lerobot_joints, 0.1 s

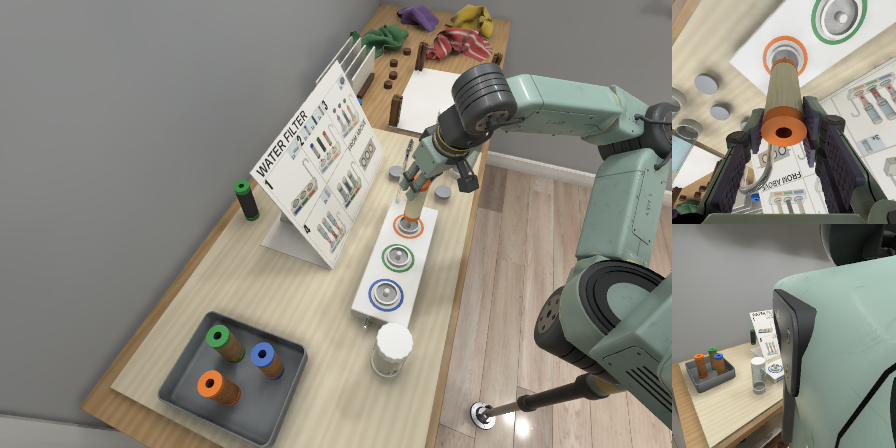R joints 65 106 -54 127 -71 102 -106, 596 11 191, 30 -3 -95, 9 100 0, 36. Torso joints 615. Base. Camera 299 396 685, 50 -31 -81, -55 -84 -2
{"j1.pos": 65.3, "j2.pos": 106.2, "j3.pos": -53.7, "j4.pos": 127.2, "j5.pos": -71.3, "j6.pos": 102.3, "j7.pos": -106.4, "grip.pos": 30, "t1.pos": 614.5, "forward.pos": 0.0, "left.pos": 0.0, "turn_left.pos": 0.0}

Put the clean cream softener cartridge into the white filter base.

{"j1.pos": 65.3, "j2.pos": 106.0, "j3.pos": -54.0, "j4.pos": 127.5, "j5.pos": -71.6, "j6.pos": 102.2, "j7.pos": -106.2, "grip.pos": 23, "t1.pos": 614.4, "forward.pos": -0.1, "left.pos": -0.2, "turn_left.pos": 0.0}
